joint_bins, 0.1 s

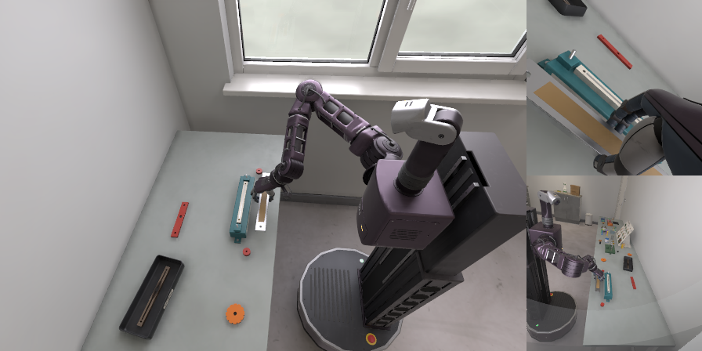R joints 108 48 -127 135 41 -68 102, 433 -137 72, 0 0 -100, 100 -1 0, 32, tips 12 17 104, 20 61 105, 6 61 105, -8 34 50, -18 33 46. Torso joints 602. Base. Camera 340 433 942, 10 -61 -78, -99 -10 -4

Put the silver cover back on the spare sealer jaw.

128 123 130 110 136 137 117 54 128 128 128 128 128 128 128 128 128 128 128 128 128 128 128 128 128 128 128
